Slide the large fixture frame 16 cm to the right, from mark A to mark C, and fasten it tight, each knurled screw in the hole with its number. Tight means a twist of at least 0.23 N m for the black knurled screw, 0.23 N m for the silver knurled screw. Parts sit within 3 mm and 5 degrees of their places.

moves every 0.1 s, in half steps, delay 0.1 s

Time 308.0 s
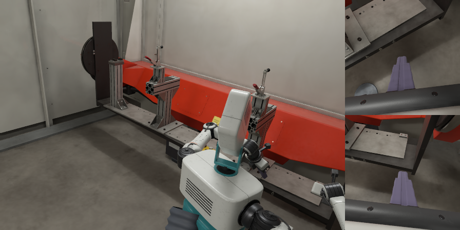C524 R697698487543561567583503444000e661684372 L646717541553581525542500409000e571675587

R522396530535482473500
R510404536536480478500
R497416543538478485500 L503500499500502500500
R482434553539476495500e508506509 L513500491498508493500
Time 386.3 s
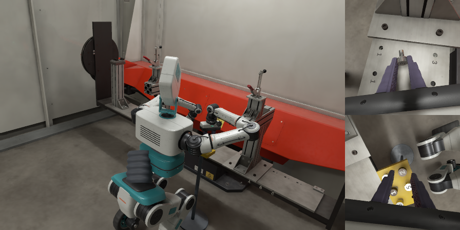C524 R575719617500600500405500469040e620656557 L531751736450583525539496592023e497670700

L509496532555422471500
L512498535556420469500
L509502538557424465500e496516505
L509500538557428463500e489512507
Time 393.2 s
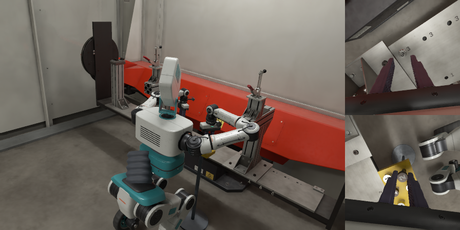C524 R577719618503600500405503469024e619656558 L538743758500600500541500409040e482675707

R548450555498500460500
R548452561497498455500 L500500500500500500500
R544458568499496456500e446450571
R537464576501496456500e433440567 L500500500
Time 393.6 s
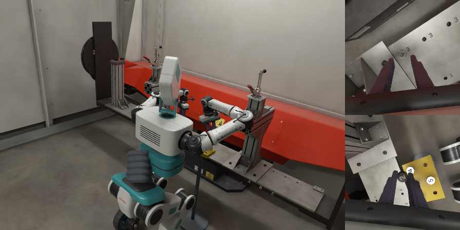C524 R586708630532595497409529469024e612645573 L538743758500600500541500409040e482675708

R530472585503494457500e420440569
R515490599504492461500e415458578
R500508609506492468500e420492588
R478532606505492483500e437522587
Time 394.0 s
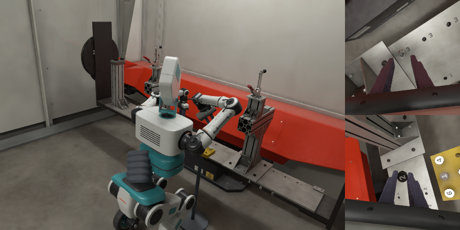C524 R592703649560580499424556467024e595634589 L538743758500600500541500409040e482675708

R455552597506494500500
R440564586507496517500
R428572576506498529500
R422576568503502537500
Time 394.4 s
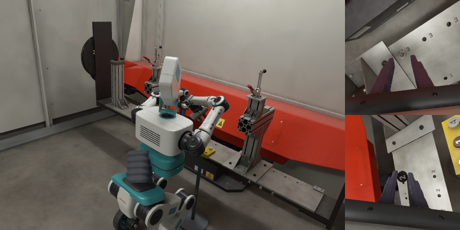C524 R584712670562578504427559466024e583641607 L538743758500600500541500409040e482675708

R418576561503506543500
R419572550503508545500
R423566545503508545500
R427560540500510546500
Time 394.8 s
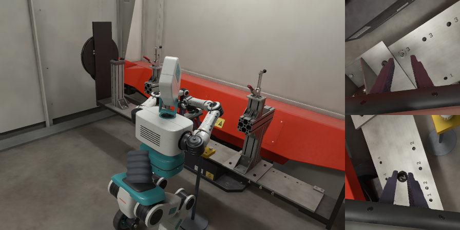C524 R566728683536593503411535471024e579655617 L538743758500600500541500409040e482675708

R433554534499512544500
R447548528499510535500
R465538518501508525500
R482522509502504513500
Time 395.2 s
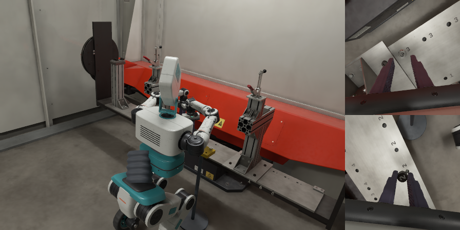C524 R552740691506600500403506478024e577668622 L538743758500600500541500409040e482675708

R493506502501502504500
hold
hold
R501514503 L499520502
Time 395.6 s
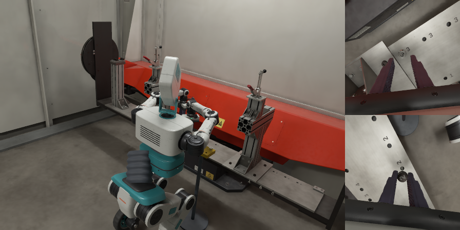C524 R550743692500600500402500480024e577670622 L538743758500600500541500409040e482675708

R501530504 L499538502
R499534504 L501542503
R500530500 L502536501
R503526499 L500532500
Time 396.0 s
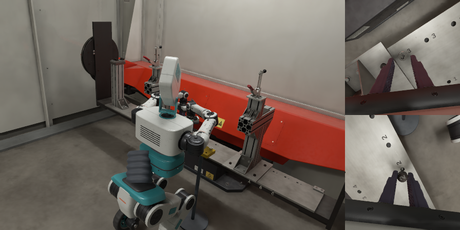C524 R550748693500600500402500480024e576673623 L538749758500600500541500409040e482679708

R500520500 L500528500
R500512500 L500520500
R500508500 L500514500
R500508500 L500510500
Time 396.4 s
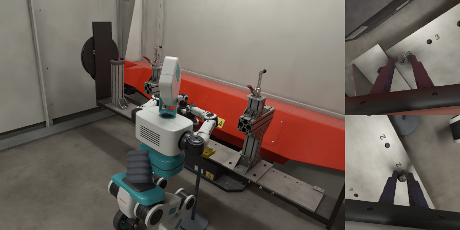C524 R550753693500600500402500480024e576676623 L538755758500600500541500409040e482682707

R500508500 L500508500
R500506500
R500506500 L500502500500500500474
hold
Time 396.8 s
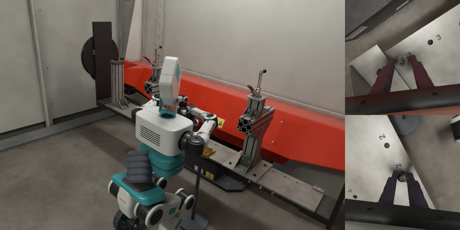C524 R550754693500600500402500480024e576677623 L538757758500600500541500409040e482683707

hold
hold
hold
hold
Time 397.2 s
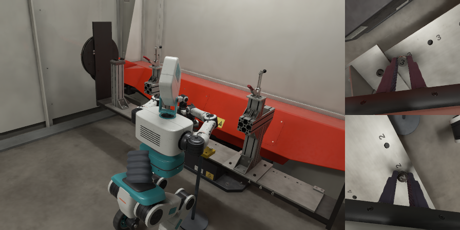C524 R550755693500600500402500480024e576677623 L538757758500600500541500409024e482683707

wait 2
R500506500 L499496502
R500512500 L499494502
R500512500 L499496502
R500508500500508500500 L500500500500508500500
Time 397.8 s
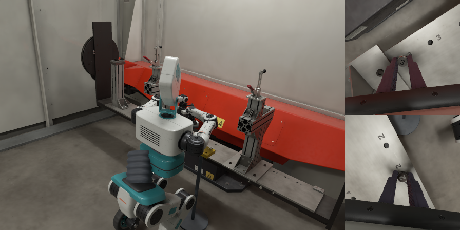C524 R550757693500600500402500480024e576678623 L538757758500600500541500409024e483683707

R500504500500548500500 L500500500500550500500
R500502500500594500500 L499502502500594500500
R499502502502614501500 L500502500500612500500e504498501
R499502502502616501500 L500502500500616500500
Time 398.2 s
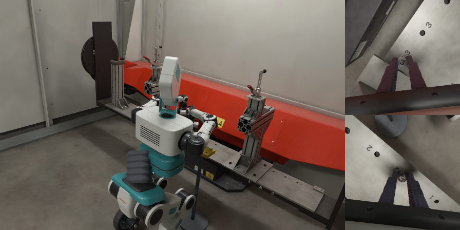C524 R550758692500600500404500529024e576678623 L538757758500600500494500400024e483683707

R499502502500616500500 L500502500500618500500
R499502502500616500500 L500502500500616500500
R499502502500616500500 L500502500500616500500e498498499
R501502503500616500500 L500502500500616500500
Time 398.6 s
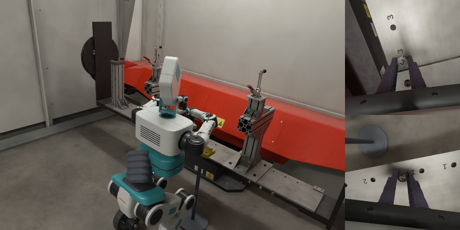C524 R550758692500600500462500593024e576677623 L538758758500600500418500443024e483684707

R501502503500616500500 L500502500500616500500
R502502501501616498500 L498502499502618501500
R500502500501616498500 L498502499502618501500
R500500500500618500500e503504499 L498502499499616502500e503498497
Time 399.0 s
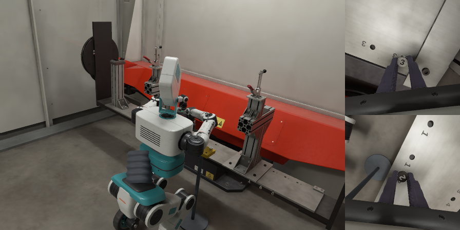C524 R550758693500600500549500587024e575676623 L538758758501600501404500529024e482684707

R500500500500618500500 L498502499499616502500
R500500500500616500500 L498502499499616502500
R500500500500616500500 L498502499499616502500
R500500500500616500500 L498502499502616501500e500496500
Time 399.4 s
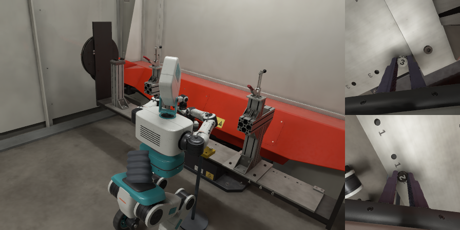C524 R550758693500600500599500516024e575676623 L538758758500600500463500593024e483684707

R500500500500616500500e502504501 L497502501502616501500
R500500500500616500500 L497502501502616501500e499498502
R500500500500616500500e499504502 L497502501501616503500
R498500499500616500500 L497502501500616500500e500498500
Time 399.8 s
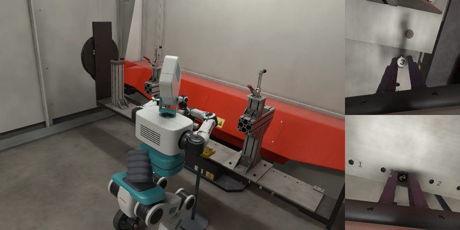C524 R550758693500600500574500433024e575675623 L538758758500600500550500587024e483684707

R498500499500616500500e503506499 L497502501500616500500
R498500499500616500500 L497502501502616501500
R498500499500616500500 L497502501502616501500
R497500501500616500500 L497502501500616500500
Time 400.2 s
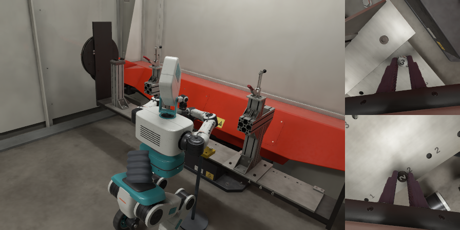C524 R550758692500600500494500400024e576676623 L538758758500600500599500516024e483684707

R499500502500616500500 L499502502500616500500
R499500502500608500500e502510501 L499502502500608500500e500496500
R499500502500568500500 L499502502500568500500
hold
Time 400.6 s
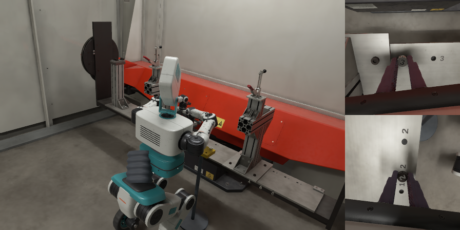C524 R550758692500600500423500436024e575676623 L538758758500600500579500438024e483684707

hold
hold
R499500502500500500510 L499502502502500501510
R499500502500500500506 L499502502502500501506
hold
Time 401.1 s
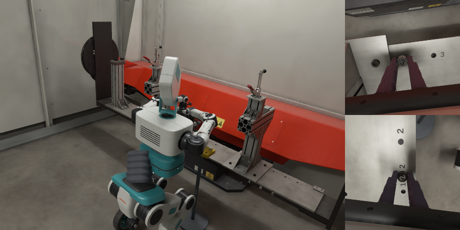C524 R550758692500600500420500440024e575676623 L538758758500600500576500435024e483684707

L499502502500498500500
hold
hold
R500496500500474500500 L503494499500474500500
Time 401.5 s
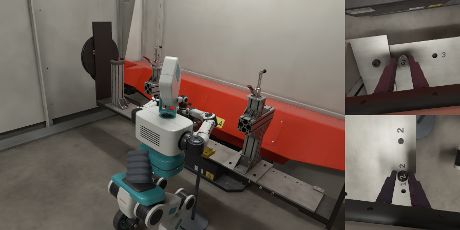C524 R550758693500600500420500440030e575676623 L538758758500600500576500435030e483684707

R500490500500426500500 L501488498500426500500
R501488498500394500500 L500486500500394500500
R503488499500384500500 L500486500500384500500
R500492500499384502500 L500492500500384500500e499488502
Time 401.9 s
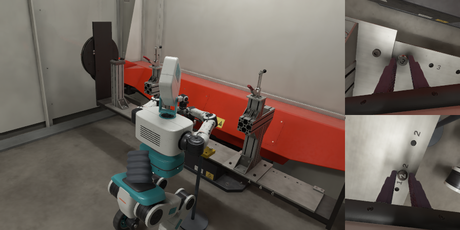C524 R550756692500600500457500410030e576676623 L538756758500600500598500478030e482684707

R500496500500384500500 L500496500500384500500
R500500500500384500500 L500498500500384500500
R500500500500384500500 L500500500500384500500
R500500500500384500500 L500502500500384500500
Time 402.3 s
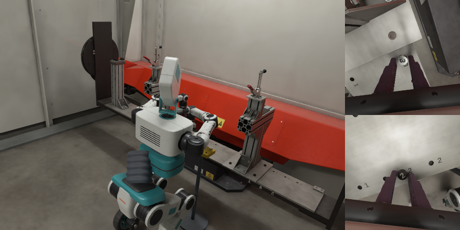C524 R550755692500600500544500410030e576677623 L538755758500600500578500563030e482682708

R500500500500384500500 L500500500500384500500
R500500500500382500500 L500500500500384500500e502492501
R500500500500382500500 L500500500500384500500
R500500500500384500500 L500498500500384500500
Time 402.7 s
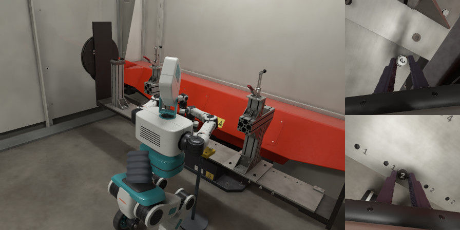C524 R550755692500600500598500479030e577678623 L538755758500600500499500600030e482682708

R500500500500384500500 L500502500498382499500
R500500500500384500500 L501502498498382499500
R500500500500384500500 L499500497500384500500e497492503
R500500500500384500500 L498500499500384500500
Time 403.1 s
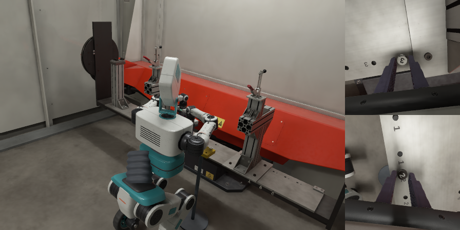C524 R550755692500600500577500564030e577679623 L538755758500600500421500561030e483683707

R500502500500384500500 L499498502500384500500
R500504500498384499500 L500504500500384500500
R500504500498384499500 L500504500500384500500
R499506502500384500500 L500506500500384500500
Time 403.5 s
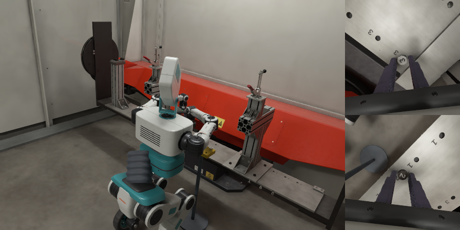C524 R550755692500600500499500600030e577680623 L538755758500600500403500477030e483682707

R500508500500384500500 L500508500501384498500
R500508500500384500500 L500510500501384498500e497496503
R500508500500384500500 L500510500500384500500e503494499
R500508500500384500500 L502506501500384500500e504496499
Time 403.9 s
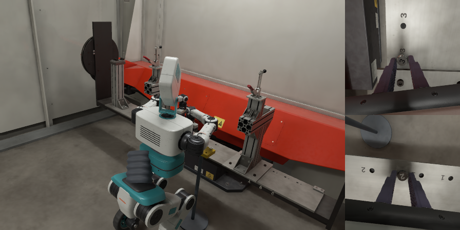C524 R550757693500600500421500561030e577682623 L538757758500600500458500409030e482683707

R500504500498384499500 L500502500500384500500
R500500500498436499484 L500498500500438500484
R500498500500532500500 L500500500500532500500
R500500500500596500500 L500502500500596500500
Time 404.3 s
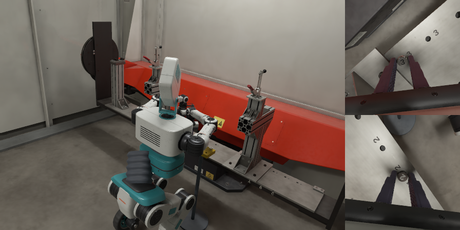C524 R550758693500600500400500493030e577683623 L538757758500600500529500404030e483682707

R500500500500616500500 L500500500500616500500
R500500500500616500500 L500500500500616500500
R500500500500616500500 L500500500500616500500e502498501
R500500500500616500500 L500500500500616500500
